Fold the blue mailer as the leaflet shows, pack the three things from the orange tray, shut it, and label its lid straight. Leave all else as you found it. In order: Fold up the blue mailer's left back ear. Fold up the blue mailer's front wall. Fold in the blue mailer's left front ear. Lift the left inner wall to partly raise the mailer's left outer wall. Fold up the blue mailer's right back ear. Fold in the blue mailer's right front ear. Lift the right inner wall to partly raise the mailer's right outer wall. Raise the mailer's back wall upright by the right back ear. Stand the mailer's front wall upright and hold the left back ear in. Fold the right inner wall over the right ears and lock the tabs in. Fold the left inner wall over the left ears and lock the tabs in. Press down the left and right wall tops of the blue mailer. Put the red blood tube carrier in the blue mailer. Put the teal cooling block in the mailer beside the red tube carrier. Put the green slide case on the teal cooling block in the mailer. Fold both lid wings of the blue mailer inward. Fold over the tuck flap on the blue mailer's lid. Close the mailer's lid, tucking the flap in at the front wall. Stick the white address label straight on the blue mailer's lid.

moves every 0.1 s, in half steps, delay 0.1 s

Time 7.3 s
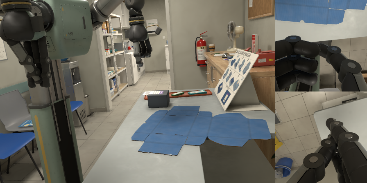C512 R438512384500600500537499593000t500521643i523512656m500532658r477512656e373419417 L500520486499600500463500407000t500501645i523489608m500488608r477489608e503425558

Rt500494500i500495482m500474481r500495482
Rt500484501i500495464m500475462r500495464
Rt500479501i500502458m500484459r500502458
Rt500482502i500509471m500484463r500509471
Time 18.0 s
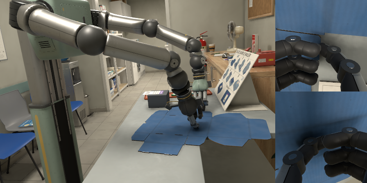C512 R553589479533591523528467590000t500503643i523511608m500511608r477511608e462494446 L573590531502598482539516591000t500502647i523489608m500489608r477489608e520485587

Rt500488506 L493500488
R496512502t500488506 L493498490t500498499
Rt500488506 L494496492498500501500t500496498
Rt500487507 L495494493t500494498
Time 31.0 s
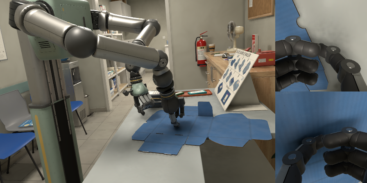C512 R534589488523593528532465588000t500500645i523511609m500511608r477511608e455495437 L496586523509599490433514573000t500500645i523489608m500489608r477489608e520485590

hold
Rt500484506 L500500500
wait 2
R493514499
Rt500485506 L501504502
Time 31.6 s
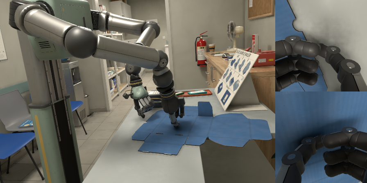C512 R534589488523593528532465588000t500500645i523511609m500511608r477511608e455495437 L496588523509599490433514573000t500500645i523489608m500489608r477489608e520487590

L504510500499502498500
L509514501
L509514501500502500500
L507510501
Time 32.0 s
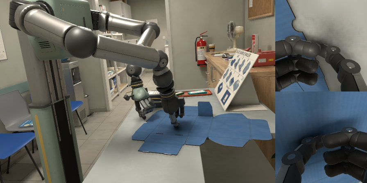C512 R534589488523593528532465588000t500500645i523511609m500511608r477511608e455495437 L498591523510599490434514574000t500499644i523489608m500489608r477489608e520488591

L503508501
Rt500486506 Lt500502502
Lt500503502
L502504499t500504503
L504502498t500505503
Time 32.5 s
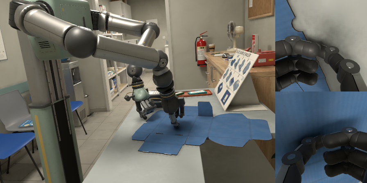C512 R534589488523593528532465588000t500500645i523511609m500511608r477511608e455495437 L498591523510599489435514574000t500497643i523489608m500489608r477489608e520489591

R493514499498502501500 L509498496t500505504
L515496494t500505503
L517498495497500499500t500505503
L516500496497500497500
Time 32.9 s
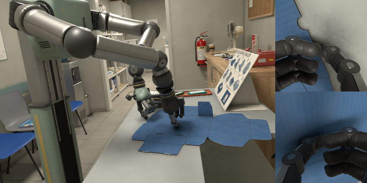C512 R534589488524593528533465588000t500500645i523511609m500511608r477511608e455495437 L500590522510599489435514574000t500500646i523489608m500489608r477489608e520488591

L514502496497500497500
Rt500487506 L514502496
L513500499498498496500t500499500
L511498500
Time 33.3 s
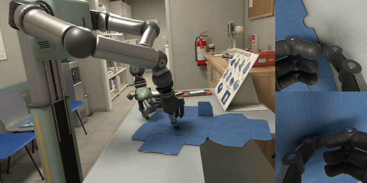C512 R534589487524593528533465588000t500500645i523511609m500511608r477511608e455495437 L502590521511599487435517574000t500504647i523489608m500489608r477489608e520488592

Rt500487505 L506498500t500497499
L506494500t500496498
R492514501499500503500t500487505 L504488500t500495498
L504484498500500500500t500494497
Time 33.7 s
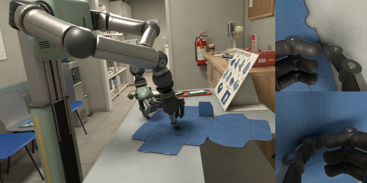C512 R534589487524593528533465588000t500500645i523511609m500511608r477511608e455495437 L503589521511598487435517574000t500505648i523489608m500489608r477489608e520487592

L506482498503500501500t500493497
Rt500488505 L507478497503500503500
L508476494506500504500t500492496e505478485
L512476493507500506500t500491495e503474477
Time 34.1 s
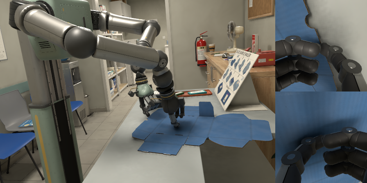C512 R534589487524593528533465588000t500500644i523511609m500511608r477511608e455495437 L503586521509599489435514574000t500505648i523489608m500489608r477489608e521485592

L514474492509500507500t500490495e502480480
L516474491509500507500t500489494e501482476
L515476489509498507500t500488494
Rt500489505 L517478489509498507500t500488493
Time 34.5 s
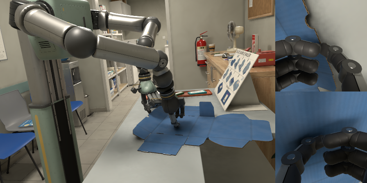C512 R534589487524593528533465588000t500500644i523511609m500511608r477511608e455495437 L506581520503600496434505575000t500504647i523489608m500489608r477489608e521481588

L515480489507500506500t500488493
L514484492504500505500t500488493
L508490494t500488493e501486491
L499490498498500496500e502480495
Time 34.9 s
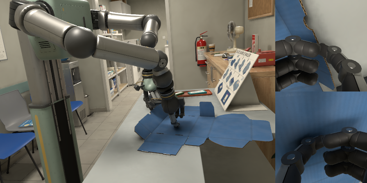C512 R534589487524593528533465588000t500500644i523511609m500511608r477511608e455495437 L508578519498600501434498575000t500501645i523489608m500489608r477489608e521479584

L486488502495500493500t500489494e504478505
L471494508491500493500e504488516
Rt500489506 L461506516489500489500t500497499
L461524521488500488500t500506503
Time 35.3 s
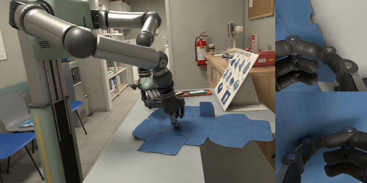C512 R534589487524593528533465588000t500500644i523511609m500511608r477511608e455495437 L504577520503600497434504575000t500492640i523489608m500489608r477489608e522475585

Rt500489506 L464538517487500490500t500508505e495548528
L475544513491500493500
L488540507
L496528502t500502501
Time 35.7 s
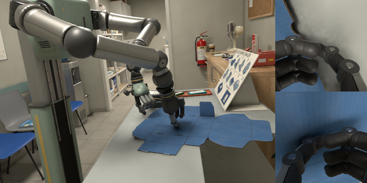C512 R534589487524593528533466588000t500501645i523511609m500511608r477511608e455495437 L498586523509599490434514574000t500498644i523489608m500489608r477489608e521483590

L498512501
hold
hold
hold
hold
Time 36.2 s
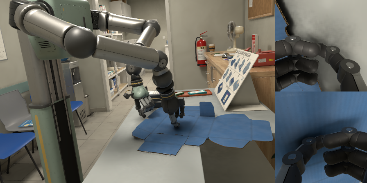C512 R534589487524593528533465588000t500501645i523511609m500511608r477511608e455495437 L497588523510599490434514574000t500499645i523489608m500489608r477489608e520486590

Rt500488506 L501498502
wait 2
Rt500487505
hold
L501500502
L513504499497502499500
L526508495496504495500
